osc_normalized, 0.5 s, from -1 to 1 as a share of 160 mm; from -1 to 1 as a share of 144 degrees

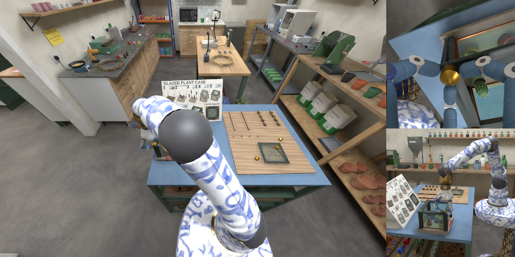R 399 348 1044, -1 0 -100, 65 -76 -1, 28, tips 0 -23 132, 19 11 132, -19 10 133. Base. Head 0 49. Camera 18 151 1605, 66 0 -75, 0 -100 0

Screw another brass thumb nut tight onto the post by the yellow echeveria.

[-0.001, -0.001, 0.001, 0.001, -0.001, 0.439, 0.58, 0.000, 0.006, 0.000, 0.000, 0.000, 0.000, 0.000, 0.000, 0.000, 0.000, 0.000, 0.000, 0.000, 0.000]
